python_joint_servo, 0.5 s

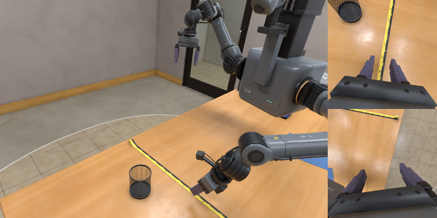R joints 1 135 35 120 -69 54 -65, 368 -274 373, 15 16 -98, 62 -79 -3, 94. L joints 98 47 -109 88 -51 21 -117, 586 207 56, 14 -48 -87, -96 -28 0, 44. Torso joints 417. Base. Camera 984 601 669, -44 -76 -48, -88 47 6
right.servo_j([0.015, 2.356, 0.613, 2.103, -1.197, 0.934, -1.137])
right.gripper.move(0.094)
left.servo_j([1.710, 0.822, -1.896, 1.531, -0.890, 0.372, -2.043])
left.gripper.move(0.044)
torso.move(0.417)
base.move(0.000, 0.000, 0.000)

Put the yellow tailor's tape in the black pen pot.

left.servo_j([1.692, 0.822, -1.900, 1.536, -0.875, 0.350, -2.046])
